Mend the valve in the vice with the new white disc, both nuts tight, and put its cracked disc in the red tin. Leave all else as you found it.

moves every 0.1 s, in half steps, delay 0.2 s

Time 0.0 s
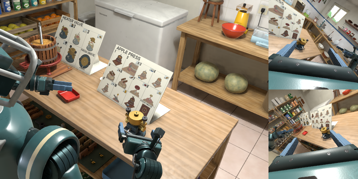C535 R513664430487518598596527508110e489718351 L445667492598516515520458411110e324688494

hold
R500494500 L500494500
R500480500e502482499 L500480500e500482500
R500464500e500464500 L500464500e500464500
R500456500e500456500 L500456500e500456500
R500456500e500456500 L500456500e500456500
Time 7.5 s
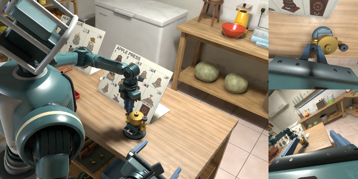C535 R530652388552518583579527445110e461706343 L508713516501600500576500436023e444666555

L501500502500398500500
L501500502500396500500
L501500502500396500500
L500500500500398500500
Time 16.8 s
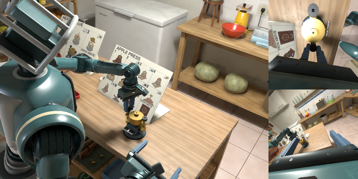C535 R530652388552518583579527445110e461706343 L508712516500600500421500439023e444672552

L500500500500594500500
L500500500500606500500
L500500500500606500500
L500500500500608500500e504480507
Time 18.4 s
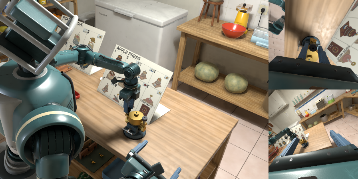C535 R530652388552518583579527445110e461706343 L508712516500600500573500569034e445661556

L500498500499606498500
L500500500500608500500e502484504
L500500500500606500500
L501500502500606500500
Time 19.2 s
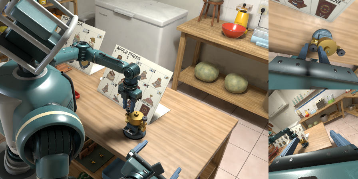C535 R530652388552518583579527445110e461706343 L508712516500600500562500422034e445657557

L500500500500600500500
L500500500500562500500
hold
hold
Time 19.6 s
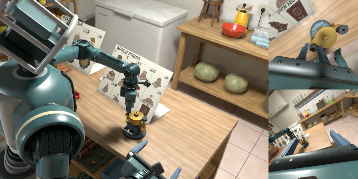C535 R530652388552518583579527445110e460706343 L508712516500600500492500400034e445655557

L500500500500500500500
hold
L500500500500498500466
L500500500500484500500
L500500500500466500500
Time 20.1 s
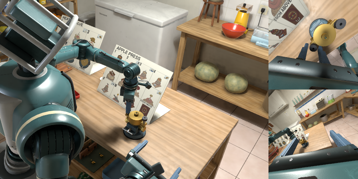C535 R530652388552518583579527445110e460706343 L508712516500600500489500401031e445655557

L501500502500434500500
L500500500500406500500
L500500500500396500500e498502501
L500498500500392500500
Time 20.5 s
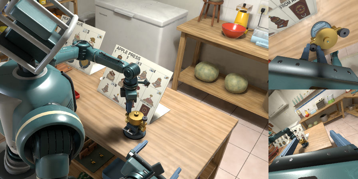C535 R530652388552518583579527445110e460706343 L508712516500600500535500406023e445657557

L500498500500392500500
L500498500500392500500
L500498500500394500500
L500498500500392500500
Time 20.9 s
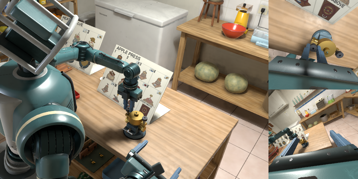C535 R530652388552518583579527445110e461706343 L508712516500600500593500462023e445658556

L500498500500392500500e500502500
L500498500500392500500
L500498500501392502500
L500498500501394502500
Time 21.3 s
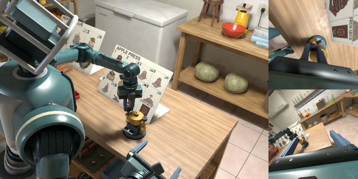C535 R530652388552518583579527445110e461706342 L508712516500600500590500543023e445660556

L500498500500394500500
L500498500500392500500
L500498500501394502500
L500498500501392502500
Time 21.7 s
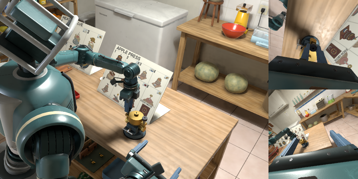C535 R530652388552518583579527445110e461706342 L508712516500600500530500595023e444663555

L500498500500392500500e501506497
L500498500500394500500
L500498500500394500500
L500498500501392502500
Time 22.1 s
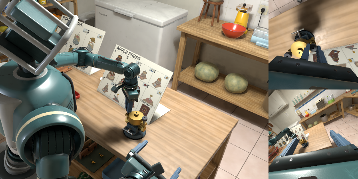C535 R530652388552518583579527445110e461706342 L508712516500600500451500587023e444665555

L500498500501394502500
L500496500500392500500e500508496
L500496500500392500500
L500496500501392502500
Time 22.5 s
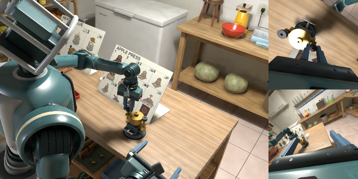C535 R530652388552518583579527445110e461706342 L508712516500600500403500523023e444668553

L500496500501394502500
L500496500501400502500
L500496500501436502500
hold
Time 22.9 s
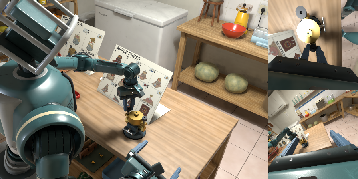C535 R530652388552518583579527445110e460706343 L508712516500600500416500446023e444672552

hold
L500496500500500500500
hold
L500496500500502500511
L500498500500516500500
L500498500500534500500e501488506
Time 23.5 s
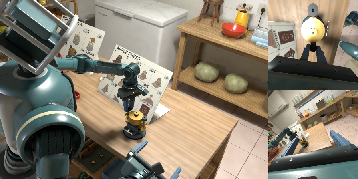C535 R530652388552518583579527445110e460706343 L508712516500600500421500438023e444673551

L498504501500564500500
L500502500500594500500
L499500498500606500500
L500500500500606500500
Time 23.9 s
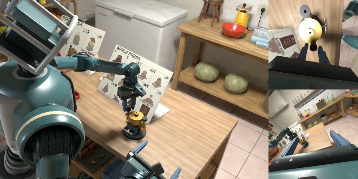C535 R530652388552518583579527445110e461706343 L508712516500600500404500471034e444670553

L500500500500608500500
L500500500500608500500e500478509
L500500500500608500500
L500500500500606500500
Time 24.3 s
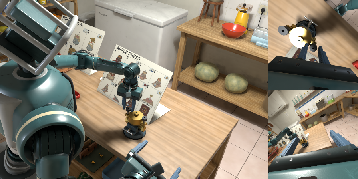C535 R530652388552518583579527445110e461706342 L508712516500600500414500551034e444666554

L500500500498606501500
L500500500500608500500
L500500500500608500500
L500500500500606500500
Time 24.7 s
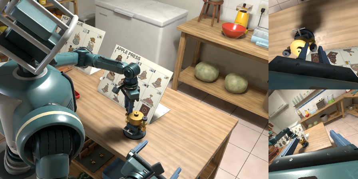C535 R530652388552518583579527445110e461706343 L508712516500600500479500598034e445664555

L501500502500606500500
L500498500500608500500e501480506
L500500500500608500500
L500500500500606500500
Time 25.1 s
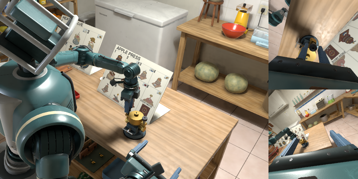C535 R530652388552518583579527445110e461706343 L508712516500600500557500582034e445661556

L500500500500608500500
L500500500500606500500
L500500500500608500500
L501500502500608500500
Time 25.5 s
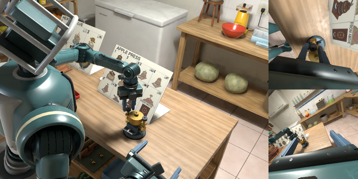C535 R530652388552518583579527445110e461706342 L508712516500600500599500514034e445659556

L500500500500608500500e501488502
L500500500500608500500
L500498500498606501500
L498500501498608501500
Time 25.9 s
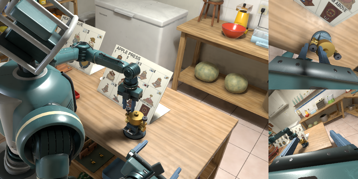C535 R530652388552518583579527445110e460706343 L508712516500600500577500436034e445657557

L500500500499606498500
L500500500499600498500e503490501
L500500500500562500500
L500500500500522500500
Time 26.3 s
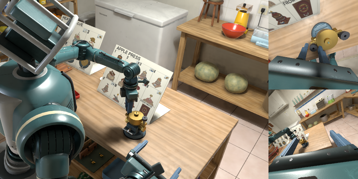C535 R530652388552518583579527445110e460706343 L508712516500600500507500400034e445655557

hold
hold
L500500500500484500466
L500500500500464500500
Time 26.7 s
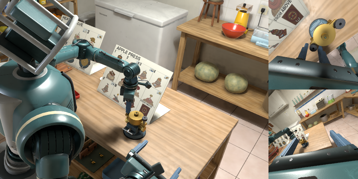C535 R530652388552518583579527445110e461706343 L508712516500600500488500401034e445655557

L500500500500434500500
L500500500500406500500
L500500500500394500500e500502500
L500500500500392500500
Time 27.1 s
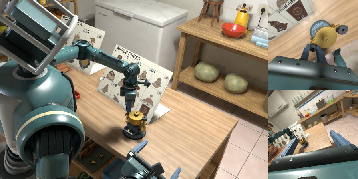C535 R530652388552518583579527445110e461706343 L508712516500600500525500403023e445656557

L500500500500392500500
L500500500500392500500
L500500500501394502500
L500500500501392502500
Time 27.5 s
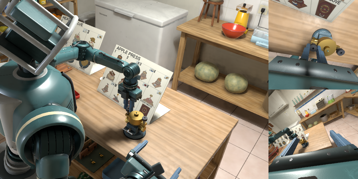C535 R530652388552518583579527445110e461706342 L508712516501600500588499453023e445658557

L500500500500392500500
L500500500500392500500e499506498
L500500500500392500500
L500500500500392500500
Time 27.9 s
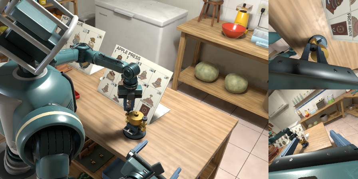C535 R530652388552518583579527445110e461706342 L508712516500600500595500533023e445660556

L500500500500394500500
L500500500500392500500e501506497
L500500500500392500500
L500500500500392500500
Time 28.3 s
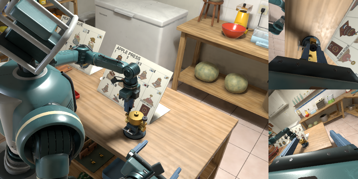C535 R530652388552518583579527445110e461706343 L508712516500600500540500592023e445662555

L500498500500392500500
L500498500500392500500
L500498500500392500500e501508497
L500498500500392500500
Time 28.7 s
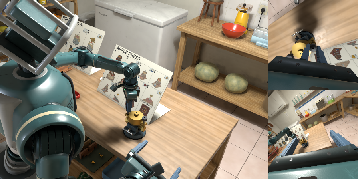C535 R530652388552518583579527445110e460706343 L508712516500600500460500591023e444665554

L500498500500392500500
L500498500500394500500
L500498500500394500500
L500498500500392500500e500510496
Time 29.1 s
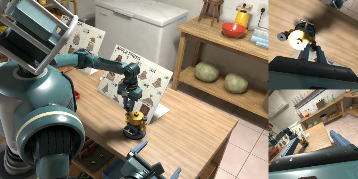C535 R530652388552518583579527445110e461706342 L508712516500600500405500532023e444668554

L500498500500392500500
L500498500498402501500
L500498500498440501500
L500498500500478500500
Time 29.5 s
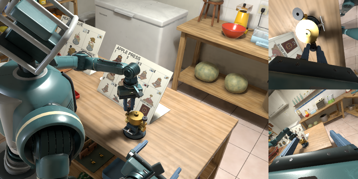C535 R530652388552518583579527445110e461706342 L508712516500600500412500453023e444671552

hold
hold
L500500500500516500511
L500500500500536500500
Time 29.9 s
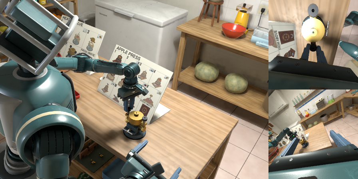C535 R530652388552518583579527445110e461706342 L508712516500600500422500438023e444672552

L500500500500566500500
L500502500500594500500
L500500500500606500500e502480508
L498500501500608500500
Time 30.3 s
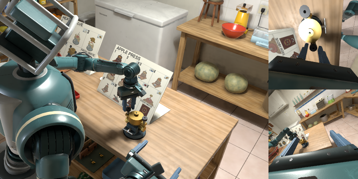C535 R530652388552518583579527445110e461706342 L508712516500600500404500472034e444670553

L498500501500606500500
L500500500500606500500
L500500500500608500500
L500500500500608500500e503482505
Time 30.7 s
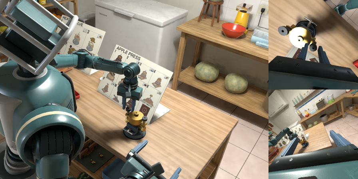C535 R530652388552518583579527445110e461706342 L508712516500600500414500552034e444667554

L500500500500608500500
L500500500500608500500
L500500500500608500500
L500500500500610500500
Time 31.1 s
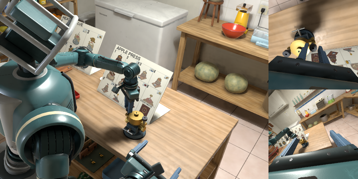C535 R530652388552518583579527445110e461706342 L508712516500600500480500598034e444663555

L500500500500608500500
L500500500500608500500e502484504
L500500500500608500500
L501498502500606500500
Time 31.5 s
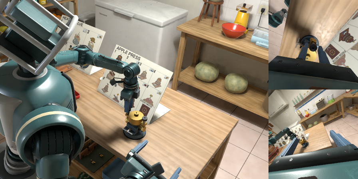C535 R530652388552518583579527445110e461706342 L508712516500600500560500580034e445661556

L500500500500608500500
L500500500500608500500
L500500500500608500500
L500500500500608500500e502484504
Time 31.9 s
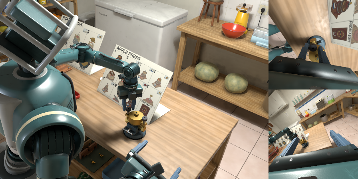C535 R530652388552518583579527445110e461706343 L508712516500600500599500510034e445659556

L500500500500610500500
L500498500500600500500
L500500500500562500500
L500500500500520500500
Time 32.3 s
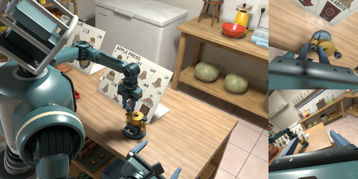C535 R530652388552518583579527445110e461706342 L508712516500600500575500434034e445656557

hold
hold
L502500499500484500466
L503500501500464500500
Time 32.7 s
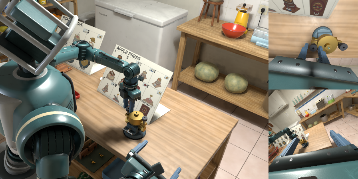C535 R530652388552518583579527445110e461706342 L508712516500600500562500421034e445656557

L500500500500434500500
L500500500500406500500
L500500500500394500500
L500500500500392500500e501506497
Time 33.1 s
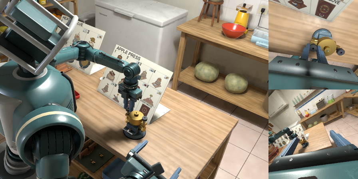C535 R530652388552518583579527445110e461706342 L508712516500600500587500450024e445658556

L502500499500394500500
L502500499500390500500
L502500499500390500500
L502500499502392499500e500502500
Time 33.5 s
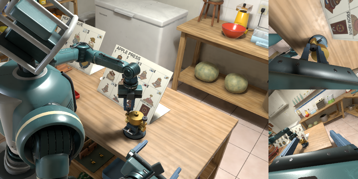C535 R529652388552518583579527445110e461706343 L508712516500600500595500530023e445660556

L502498499502392499500
L502498499500392500500
L502498499500392500500
L502498499500392500500
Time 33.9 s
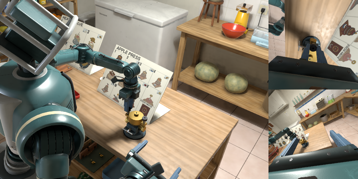C535 R530652388552518583579527445110e461706342 L508712516500600500542500591023e445661556

L503498501500392500500
L503498501500390500500
L503498501502392499500
L503498501502392499500e501506497
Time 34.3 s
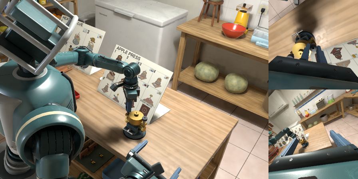C535 R529652388552518583579527445110e461706342 L508712516500600500461500592023e444665555

L500498500500390500500
L500498500500392500500
L500500500500392500500
L500500500500392500500
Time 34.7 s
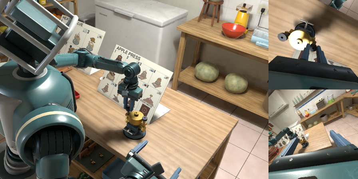C535 R530652388552518583579527445110e461706342 L508711516500600500406500533023e444667554

L500500500501392502500e499512494
L500500500501400502500
L500500500500440500500
L500500500500480500500
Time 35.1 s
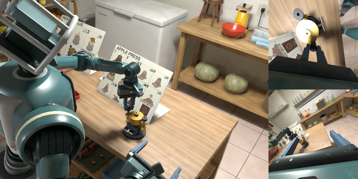C535 R530652388552518583579527445110e460706343 L508711516500600500412499453023e444671552

hold
hold
L500488500
L497478499500508500500
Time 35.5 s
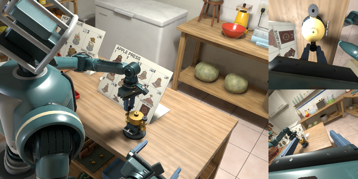C535 R530652388552518583579527445110e460706343 L508711516500600500422499438023e444671552

L489482492500542500500
L479494486500578500500
L475508482500598500500
L474518480499602498500e486492512
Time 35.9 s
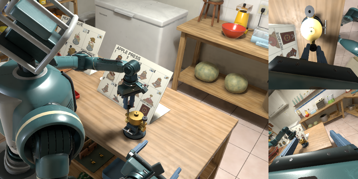C535 R530652388552518583579527445110e460706343 L506708515500600500410500457023e444669553

L472524481500604500500e486492512
L473526483500604500500
L475530482498602501500
L475532482498604501500
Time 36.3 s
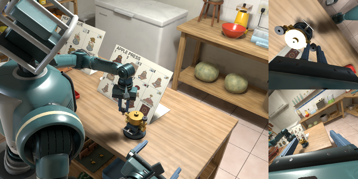C535 R530652388552518583579527445110e461706343 L500712511500600500406500534023e441668555

L477530483500604500500
L478530484500602500500
L478532484500604500500e494494506
L479534486500604500500
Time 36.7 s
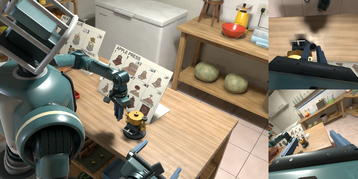C535 R530652388552518583579527445110e461706343 L495719507500600500458500591023e439669556

L482534487500604500500
L482536487500600500500
L486538491500582500500
L494536497500560500500
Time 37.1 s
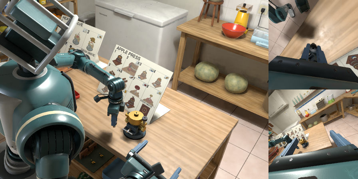C535 R530652388552518583579527445110e460706343 L490727504500600501536500593023e438669556

L499522498500534500500
hold
hold
hold
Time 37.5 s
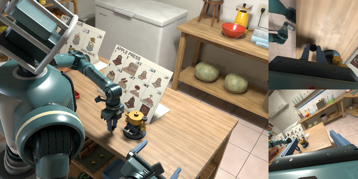C535 R530652388552518583579527445110e460706343 L489733503500600501568500573023e438670556

L500506500
L500514500
L500516500
L500512500
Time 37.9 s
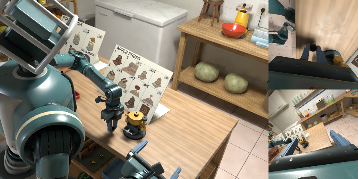C535 R530652388552518583579527445110e460706343 L489734503500600501568499573023e438670556

L500506500
L500504500
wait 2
L500504500500500500513
hold
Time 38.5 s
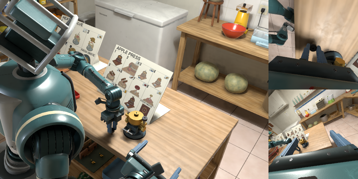C535 R529652388552518583579527445110e460706343 L489735503500600501568499573023e438671555

hold
hold
hold
hold
